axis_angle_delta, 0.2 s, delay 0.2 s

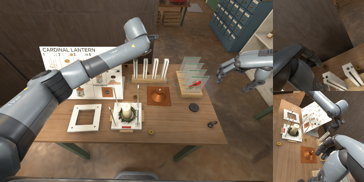R 400 -310 1182, 2 1 -100, 56 83 2, 56, tips 17 10 123, 27 83 125, 6 83 125, -13 40 67. L 708 22 1056, -1 0 -100, -98 -22 0, 28, tips 17 -16 124, 26 -77 125, 6 -44 75, -13 -40 67. Base. Head 1 53. Camera 125 1 1496, 60 1 -80, 2 -100 0

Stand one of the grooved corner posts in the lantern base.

right position: -1.5 -2.0 -1.4; rotation: -0.14 0.27 0.95 3.7; gripper: 5.7; thumb: 0.0 0.0 0.0; index: 0.0 0.0 0.0; ring: 0.0 0.0 0.0
left position: 0.0 -0.1 -0.5; rotation: -0.44 -0.85 -0.28 0.3; gripper: 2.8; thumb: 0.0 0.0 0.0; index: 0.0 0.0 0.0; middle: 0.0 0.0 0.1; ring: 0.0 0.1 0.0
base: 0.0 0.0 0.0
